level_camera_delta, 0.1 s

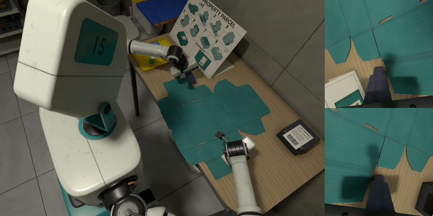R 390 875 322, 43 86 28, 72 -51 47, 0. L 213 875 723, 49 86 12, -84 51 -20, 0. Base. Camera 891, 4 85 53, 100 -5 0

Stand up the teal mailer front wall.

R484503492499500501500 L483503490500499501500 B500500500
